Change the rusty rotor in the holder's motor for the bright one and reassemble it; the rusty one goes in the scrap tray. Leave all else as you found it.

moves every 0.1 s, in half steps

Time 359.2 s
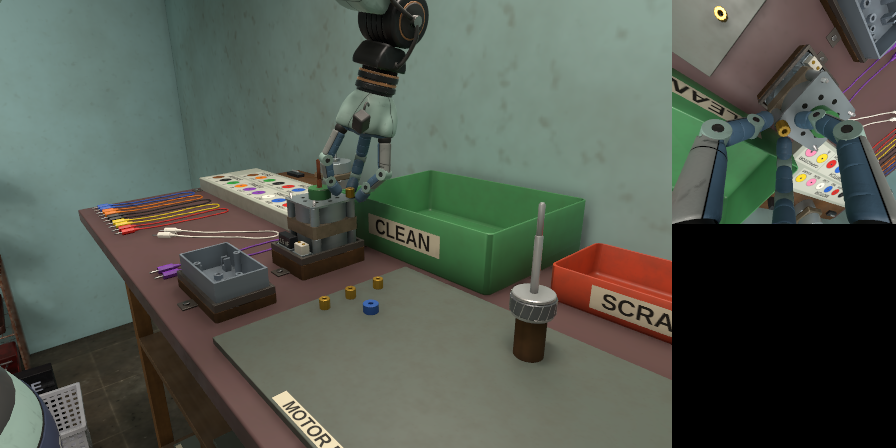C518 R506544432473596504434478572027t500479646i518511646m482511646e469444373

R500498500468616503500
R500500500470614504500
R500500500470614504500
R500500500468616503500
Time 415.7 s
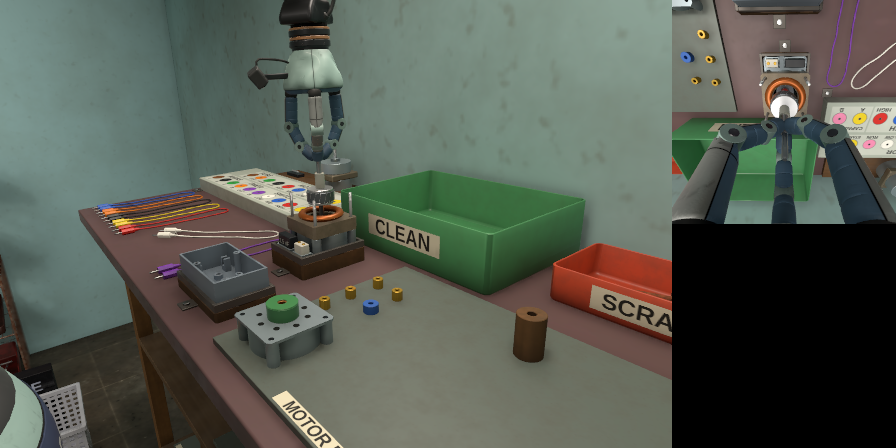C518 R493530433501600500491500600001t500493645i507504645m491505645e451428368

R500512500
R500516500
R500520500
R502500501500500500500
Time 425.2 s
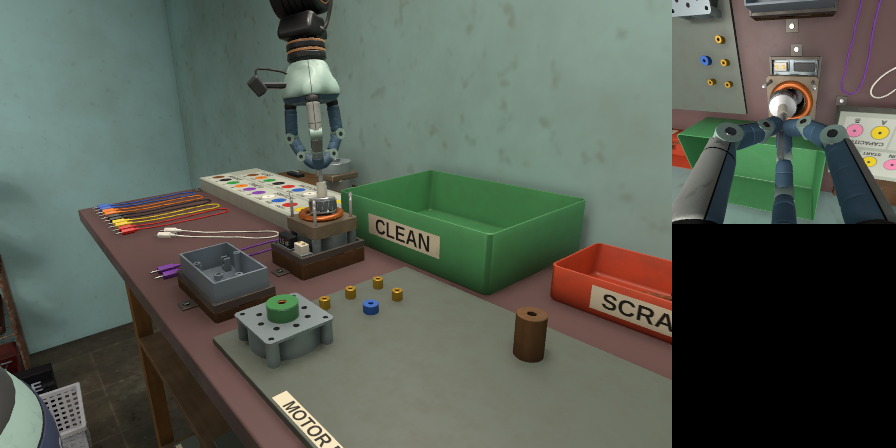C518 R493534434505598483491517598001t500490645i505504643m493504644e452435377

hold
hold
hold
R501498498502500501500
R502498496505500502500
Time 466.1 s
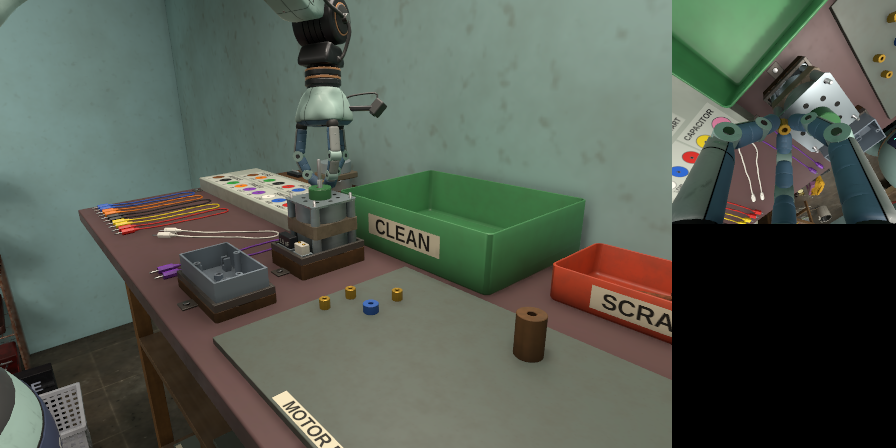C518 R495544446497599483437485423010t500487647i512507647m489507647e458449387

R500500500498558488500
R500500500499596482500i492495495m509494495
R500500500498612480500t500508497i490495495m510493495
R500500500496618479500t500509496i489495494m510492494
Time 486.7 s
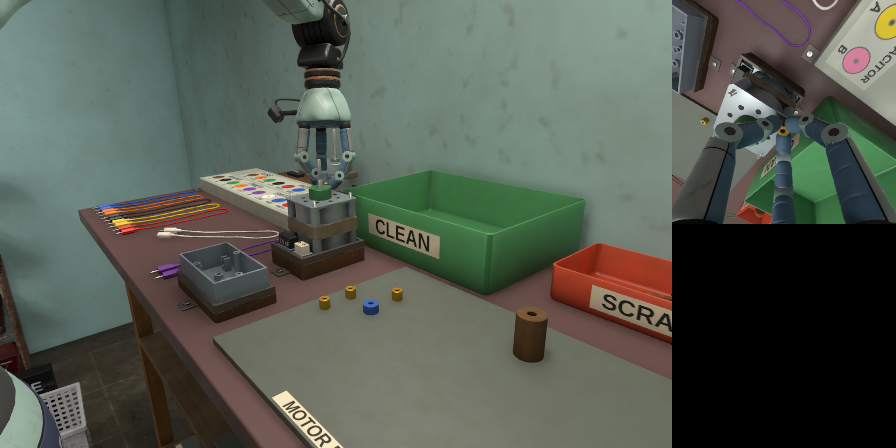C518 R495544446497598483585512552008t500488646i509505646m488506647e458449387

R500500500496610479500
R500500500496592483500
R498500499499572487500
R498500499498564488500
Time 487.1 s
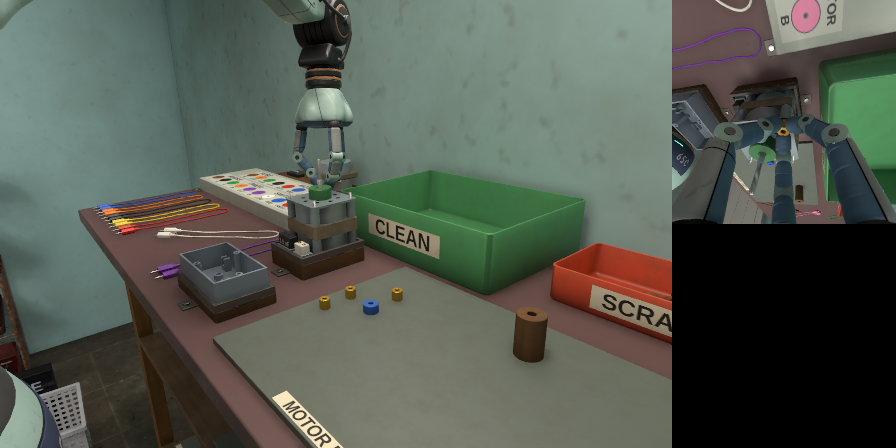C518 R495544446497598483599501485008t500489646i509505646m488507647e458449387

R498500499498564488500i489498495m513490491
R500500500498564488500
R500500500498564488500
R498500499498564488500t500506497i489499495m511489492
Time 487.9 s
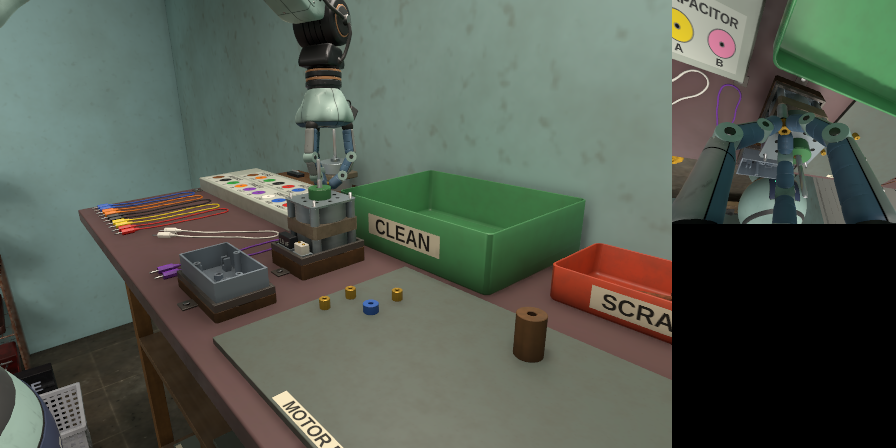C518 R495544446497599484543487411008t500489646i511505646m489508647e458449387

R500500500500488500500t500507497i486500494m511486491
hold
R497500501501484503500i487501495
hold
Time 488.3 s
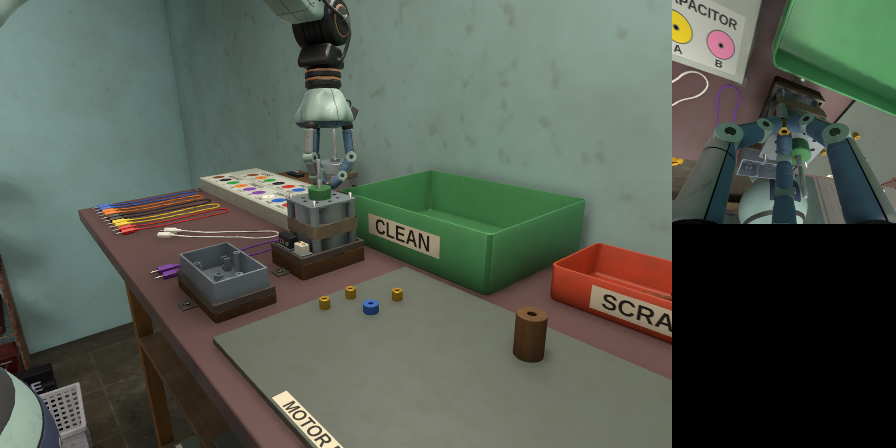C518 R496544446497599484548487413008t500489646i510506646m488507647e458449387

hold
R500500500496502500500t500505497i491499496m510491493
R500500500491502500500t500502499i497500499m503496498
R499500502486500503500t500499500i501501500m499501500
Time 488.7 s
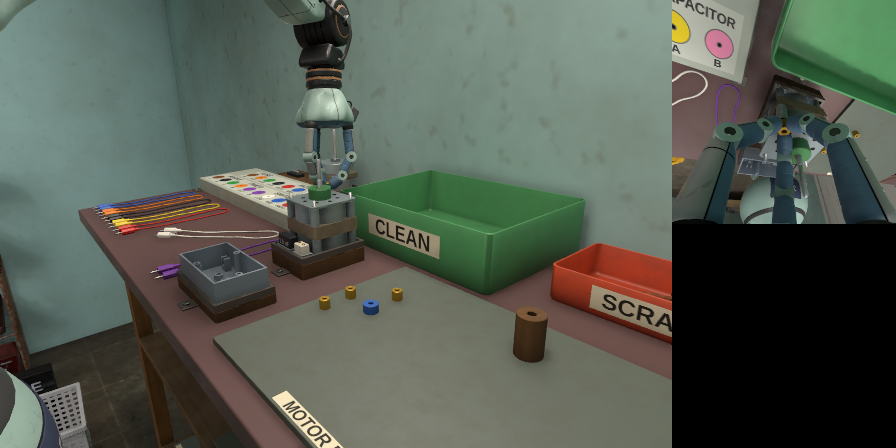C518 R496544446497598481548485413009t500489645i510505646m488508647e458451388

R498492504488500503500t500497500i503502500m497501500
R500456509504500500500t500495500i504503500m496502500
R502418510526496496500t500492500i507505499m494503499
R502410490534478497500t500493501i506504500m495502500
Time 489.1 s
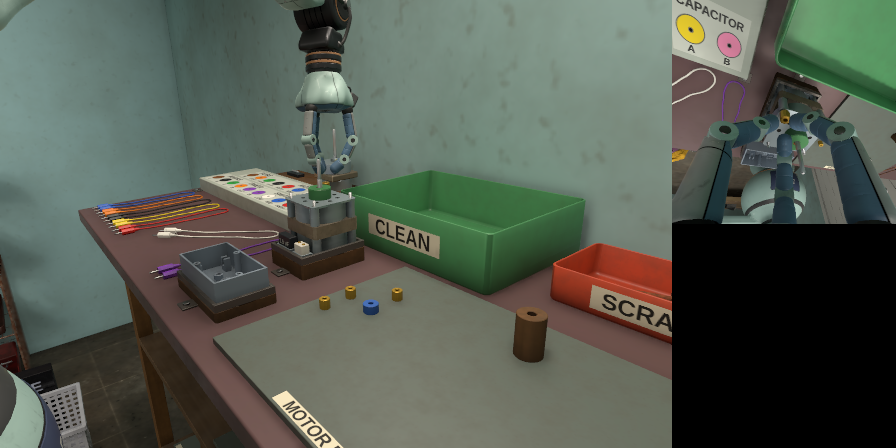C518 R496536448497599484549488414018t500484646i514508646m484510647e457447386

R503424469533454499500m497501500
R500458439519424502500i501501501
R500492415505402502500
R498508405501388503500
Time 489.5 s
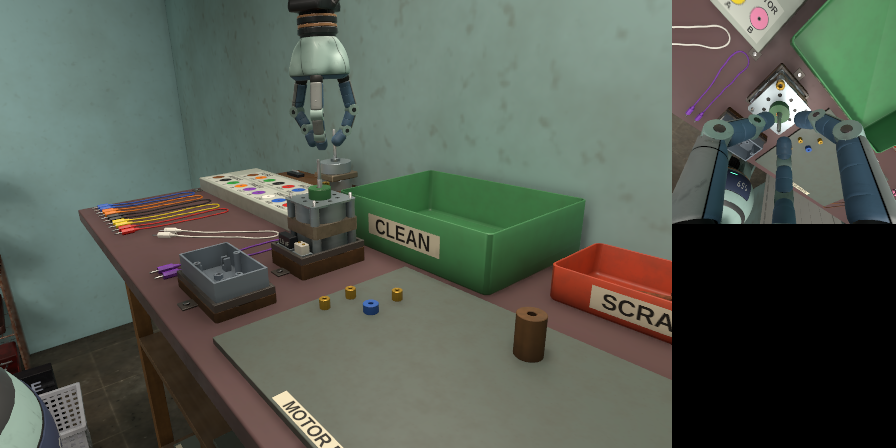C518 R496526436500600500586500449026t500479646i518511647m482511647e452430369

R499510403499388502500
R497508401497388501500
R499508403497388501500
R499510402499386502500
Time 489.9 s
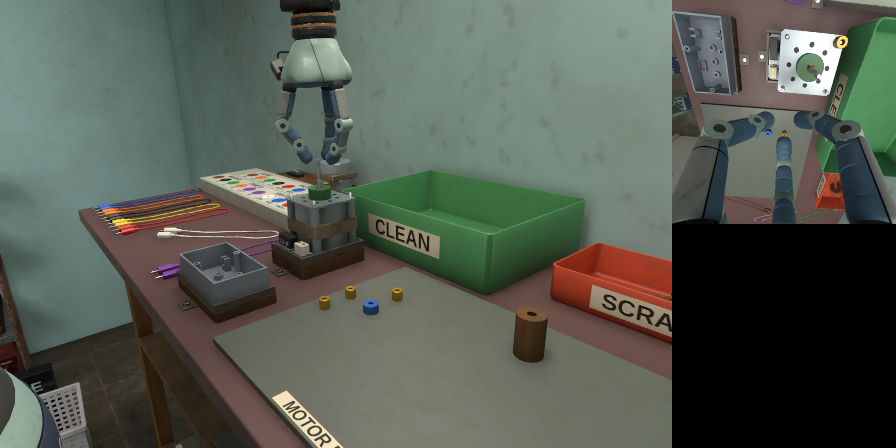C518 R496528415500600500596500529026t500479646i518511647m481511647e449421357

R497510401499386502500
R497512403499390502500
R497520407497392501500
R499542428498414499500
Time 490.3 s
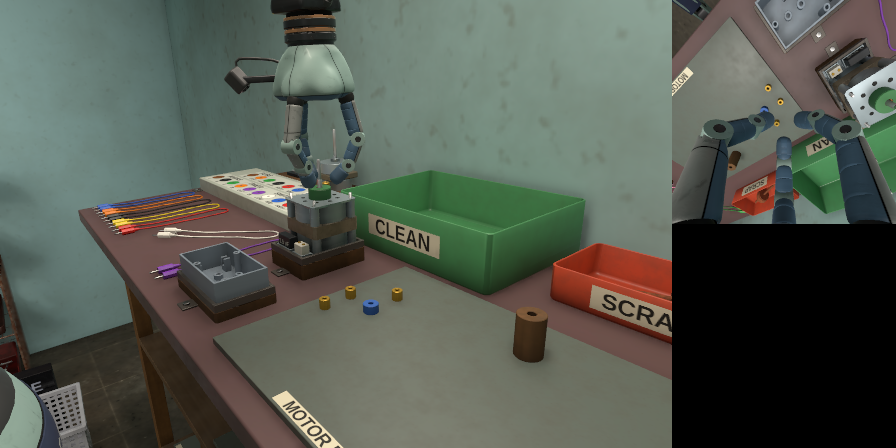C518 R495531394500600500543499590026t500479646i518511647m481511647e445416346

R500566450498440499500
R499584473497466501500
R500588491
R500590500500498500500
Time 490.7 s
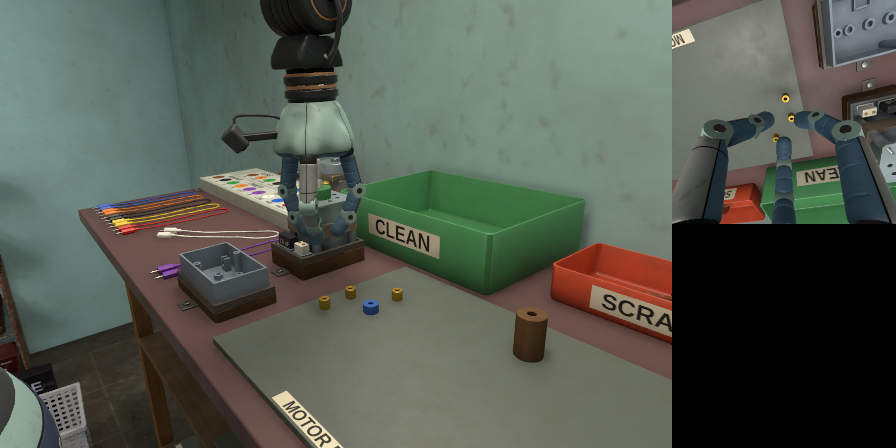C518 R495548387500600500516500599026t500479646i518511647m481511647e452420350

R499584502
R499564502
R498546499
R498524499
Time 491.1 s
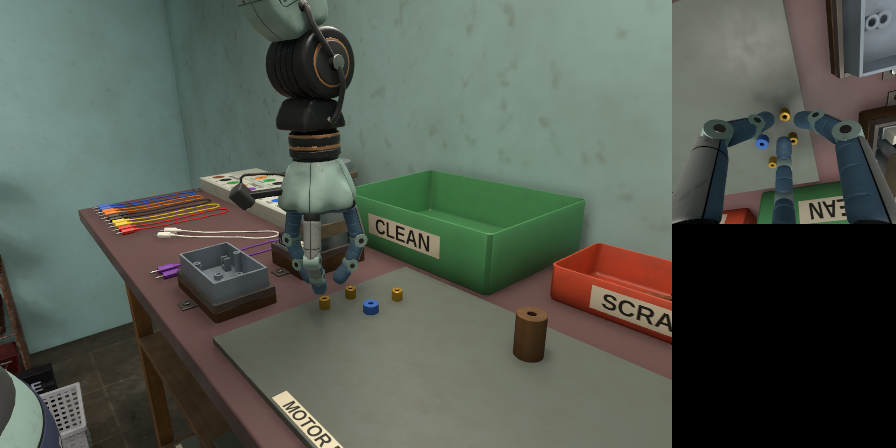C518 R495562387500600500516500599026t500479646i518511647m481511647e460426357

R500508500
hold
hold
R500510500
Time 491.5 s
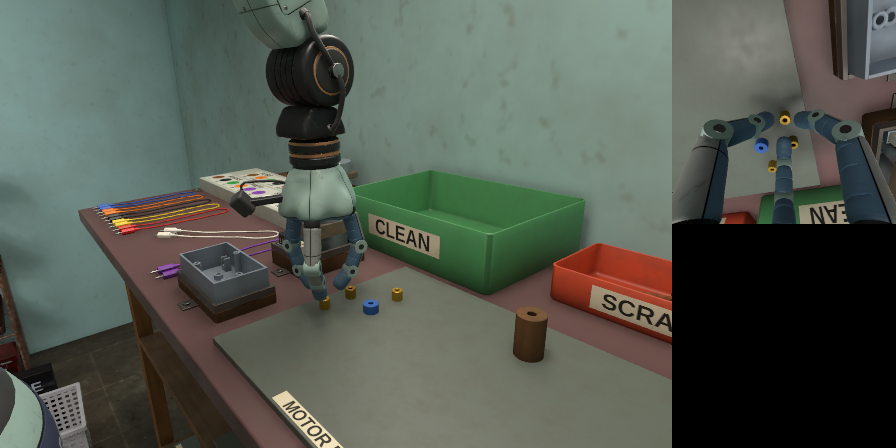C518 R495563387501600500516500599026t500479646i518511647m481511647e460427357

R499520502t500505500i496497500m505497500
R501524503
R502522501t500505500i495497500m505497500
R500514500t500505500i495497500m505497500
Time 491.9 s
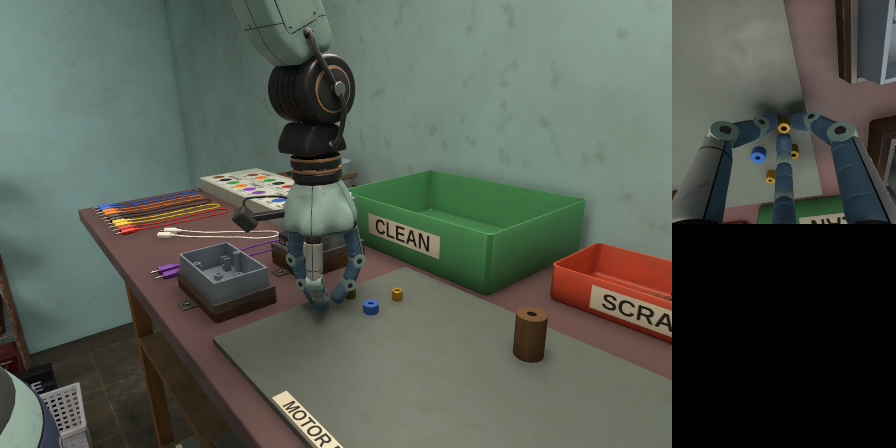C518 R495568387500600500516500599016t500484647i514508647m486508647e463430360

Rt500505500i495497500m505497500
Rt500505500i495497500m505497500
Rt500501500i498499499m503499499
Rt500504498i493496496m507496496
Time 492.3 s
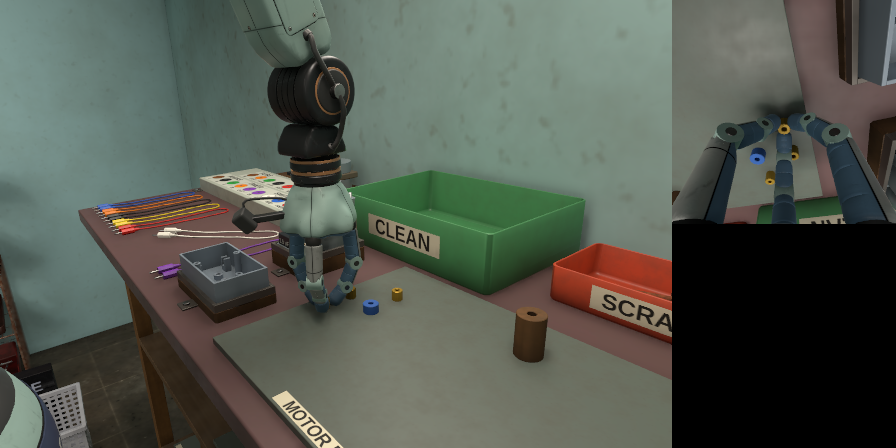C518 R495568387501600500516500599011t500487647i512507648m489507648e463430360

Rt500508495i489494492m511493492
R500498500t500510494i487493492m513492492
R500486500
R500470500500498500500m511493493
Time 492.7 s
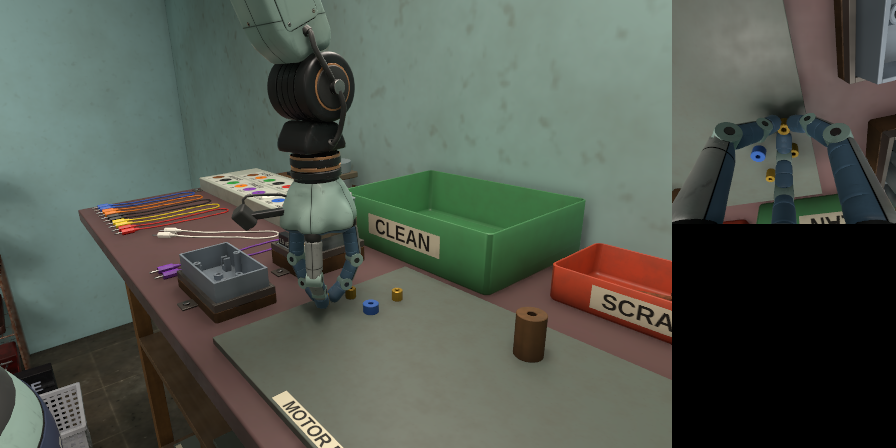C518 R495566387500600500516500599008t500488646i510506646m490506646e462429359

R499446506500486500500
R498430514500470500500
R498436530500440500500
R497454542499412502500
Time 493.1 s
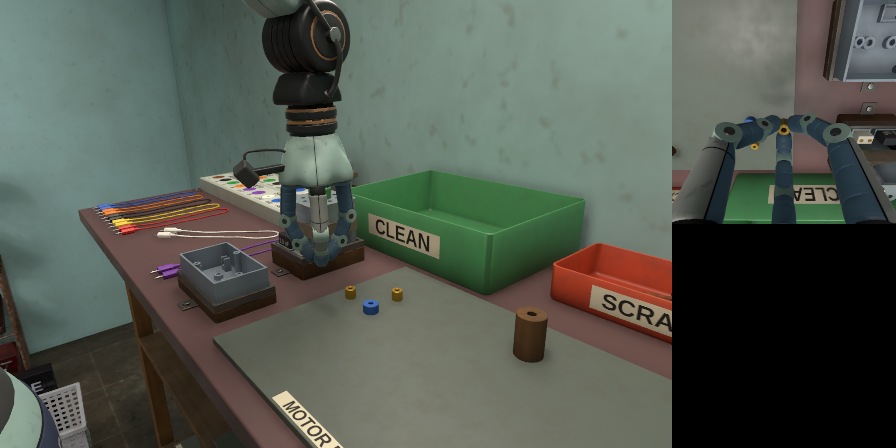C518 R495553392501600500482500598008t500488646i510506646m490506646e455423355

R495466550499398502500
R495470550500396500500
R495470550500398500500i489492493
R495470550499396502500
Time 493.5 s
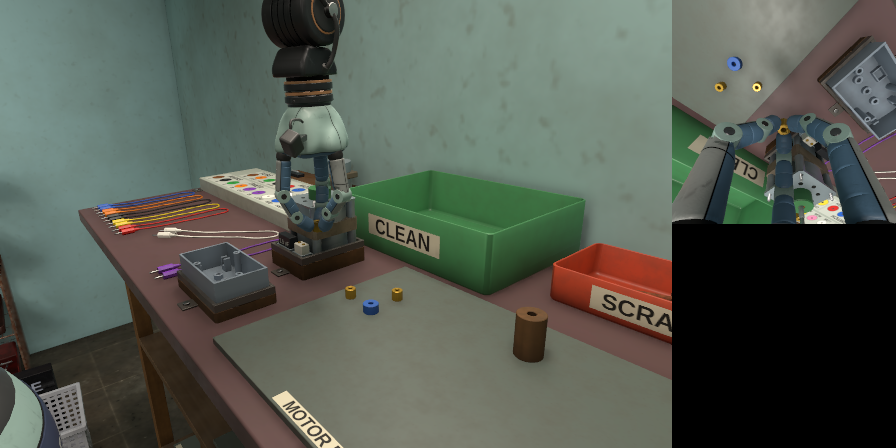C518 R493546403501600500419501558008t500488646i511506646m490506646e452423357

R494470548501396503500
R494472548502398501500
R494470550500396500500
R494472550500398500500
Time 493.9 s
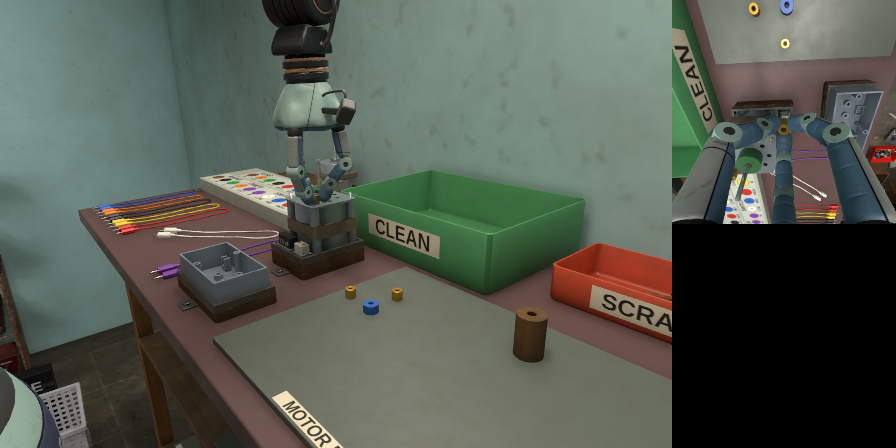C518 R492540414500600500401500485008t500488646i511506646m490506646e451423359

R495474546500402500500
R497478542499412502500
R498494530501438503500
R499508517502462501500
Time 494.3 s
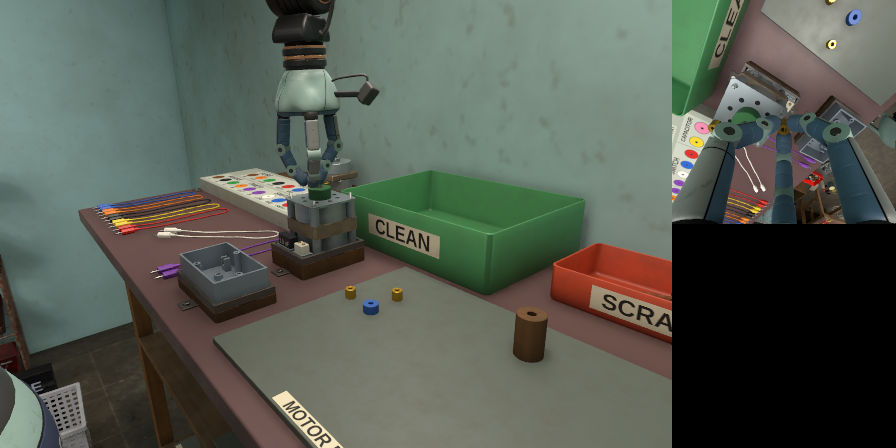C518 R491537421499600500424500435008t500488646i511506646m490506646e451425363

R499510506500484500500
R499504502500496500500
hold
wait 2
R500504500
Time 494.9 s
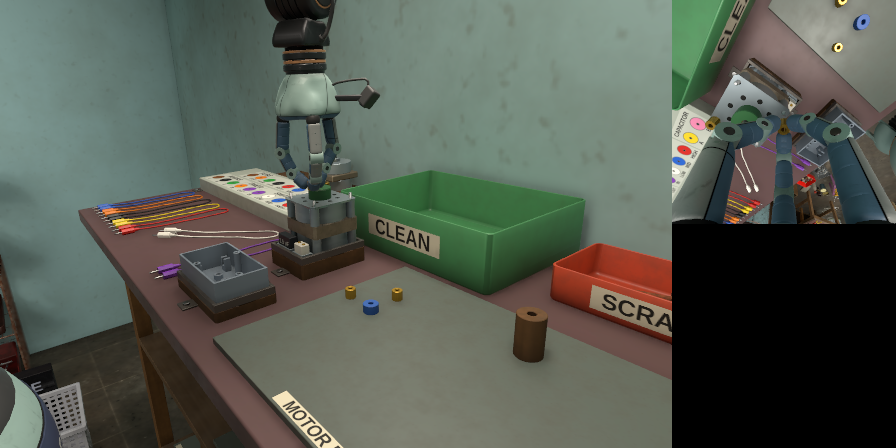C518 R491538422499600500427500432008t500488646i511506646m490506646e451425364

R498510499
R498512499
R499510502
R500510500
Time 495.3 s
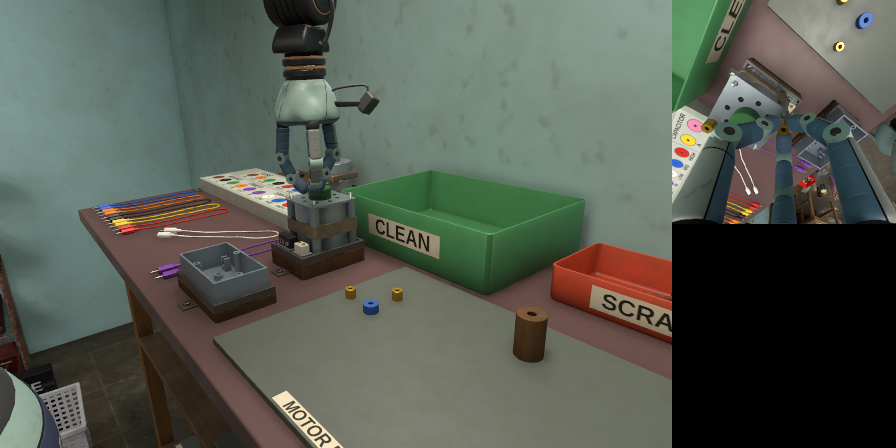C518 R491540422499600500427500432008t500488646i511506646m490506646e451426364

R500512500
R500512500
R500512500
R500510500
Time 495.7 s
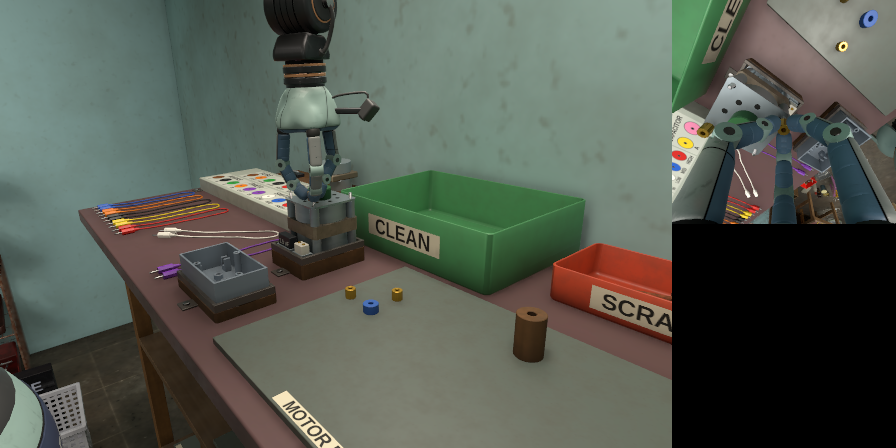C518 R491542422500600500427500432008t500488646i511506646m490506646e452427365

R500500500
hold
hold
hold
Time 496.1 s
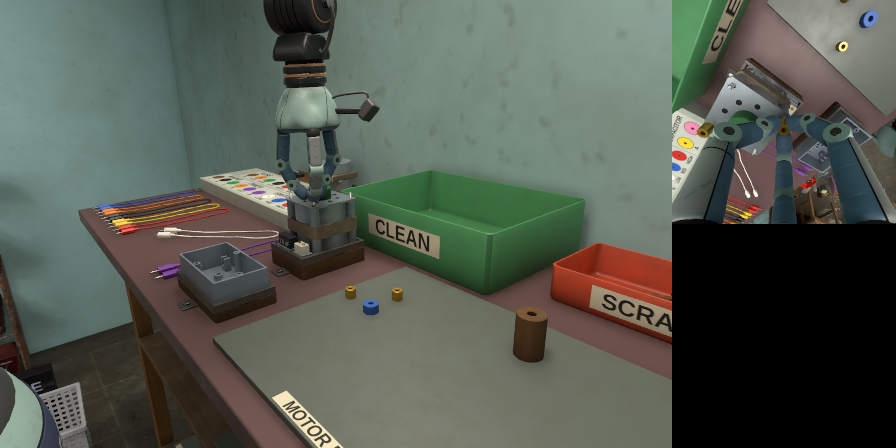C518 R491542422500600500427500432008t500488646i511506646m490506646e452427365

hold
Ri490492494m510492494
hold
hold
R502502501
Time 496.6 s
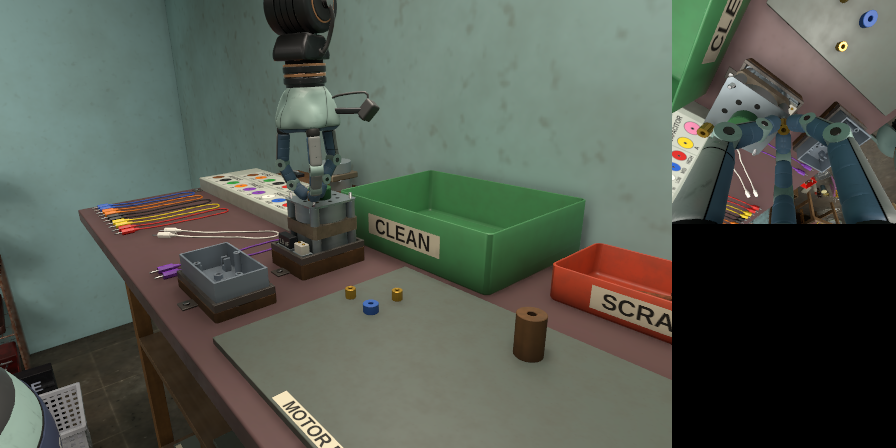C518 R491542422500600500427500432008t500488646i511505646m489505646e452427365

R502504501
R502508501
R500508500
R500506500
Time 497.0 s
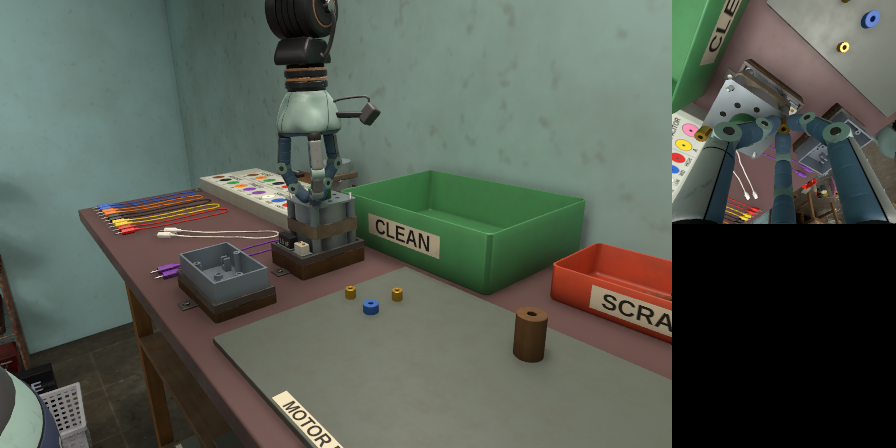C518 R491544422499600500427500432008t500488646i511505646m489505646e453427366

R500506500t500510495i488493493m510494494
R500506500
R500500500
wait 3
Rm510495495
hold
hold
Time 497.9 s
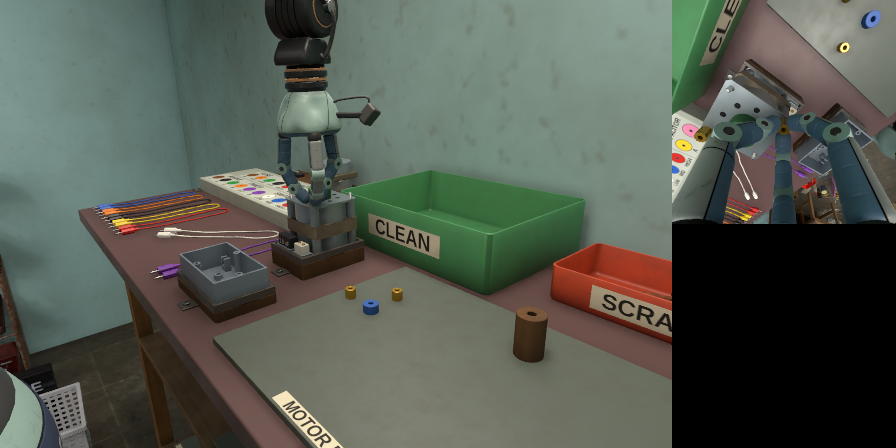C518 R491544422500600500427500432008t500488646i511505646m489505646e453427366

R500502500500522500500
R499502502501558498500
R499500502501582498500
R500500500501592498500
